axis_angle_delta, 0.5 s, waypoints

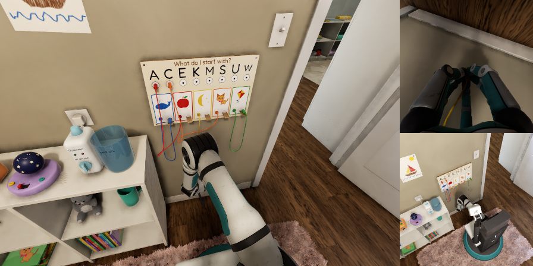R 631 40 295, 51 -33 -79, 65 75 11, 11, tips 0 -11 146, 12 -4 147, 9 12 147, -8 11 147, -11 -4 147. Base. Head -12 40. Camera 24 169 1267, 75 -16 -64, -21 -98 0

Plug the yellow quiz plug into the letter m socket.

position: -10.3 -1.9 17.4; rotation: -0.53 0.33 0.78 27.8; gripper: 0.0; thumb: 0.0 1.3 -0.8; index: -2.0 0.7 -1.4; middle: -1.4 -1.8 -1.4; ring: 1.3 -1.8 -1.5; little: 2.1 0.8 -1.4
base: 0.0 0.0 0.0
